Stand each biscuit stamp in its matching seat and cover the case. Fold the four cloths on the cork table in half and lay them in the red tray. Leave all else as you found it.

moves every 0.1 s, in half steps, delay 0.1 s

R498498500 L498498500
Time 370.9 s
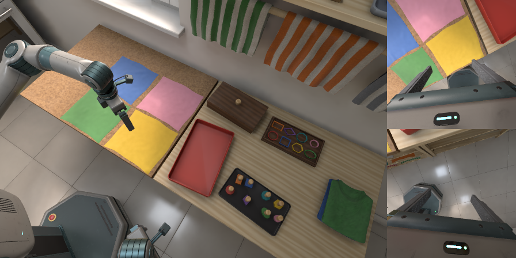C564 R467719237500600500559500419128e461664153 L428701359500600500559500419128e349647390

B501498501
B504494504
R498498500 B509488508
L500500500 B514481511
B518474514
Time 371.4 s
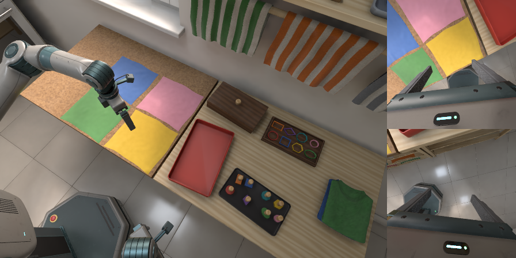C564 R471719238500600500560500420128e465664154 L430701360500600500561500420128e351647389

B522469518
B526464522
B530459525
B533455527
B536451530
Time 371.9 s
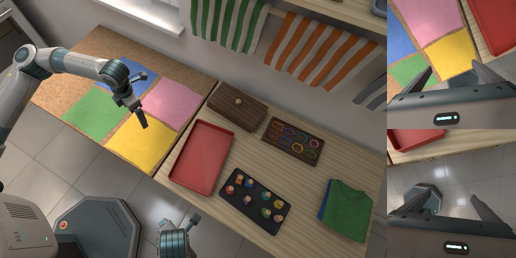C564 R493719243500600500566500425128e491664158 L443701361500600500567500425128e361647385

B538448532
B540445533
B542443534
B543442535
B543442536
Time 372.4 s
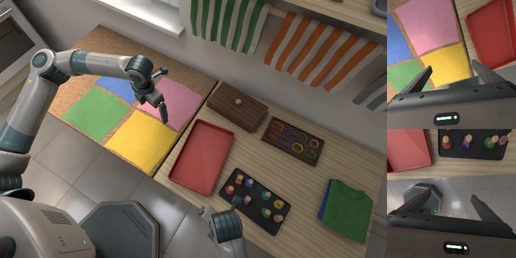C564 R527719255500600500575500434128e534664170 L462701366500600500575500434128e377647379

B543442535
B543442535
B541444534
B539446533
B537449531
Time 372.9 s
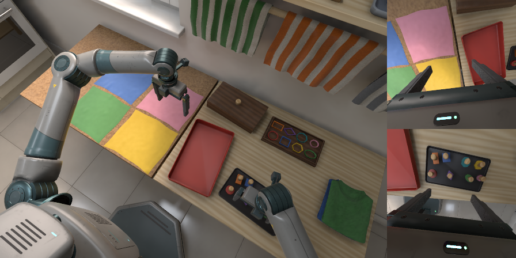C564 R560719272500600500583500444128e578664189 L482701373500600500583500444128e395647376

B535452529
B532456526
B529461523
B525466521
B521471518
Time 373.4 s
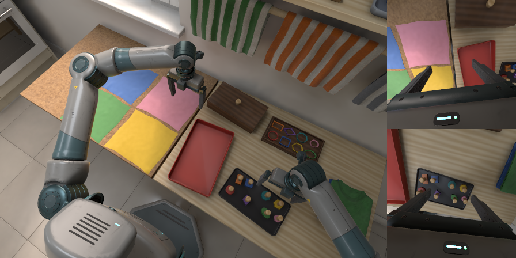C564 R585719287500600500588500453128e612664208 L496701381500600500588500453128e411647375

B516477514
B512484510
B507490506
hold
hold
